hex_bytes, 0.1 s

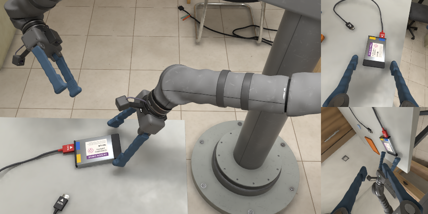R -225 653 541, 52 30 -80, 30 82 49, 50. L -106 768 455, -61 79 -12, -20 0 98, 105. Camera 800, 1 80 59, 100 -1 0

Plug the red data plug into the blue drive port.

8008008008008008009818647FA71F80080080027D
